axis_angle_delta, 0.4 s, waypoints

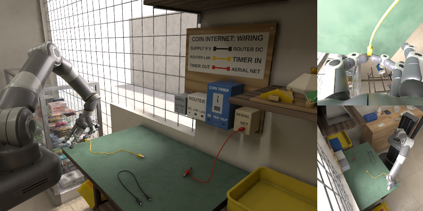R 565 397 817, -14 25 -96, -99 -2 14, 4, tips 0 -16 157, 30 95 177, 0 11 160, -30 102 174. Camera -170 -693 1384, 79 55 -27, 58 -82 0

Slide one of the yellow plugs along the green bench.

position: 1.3 -3.3 -1.7; rotation: 0.05 0.04 -1.00 0.8; gripper: 0.0; thumb: 0.0 1.8 -1.3; index: 0.0 0.0 0.0; middle: 0.0 -2.7 -2.0; ring: 0.0 0.6 -0.4
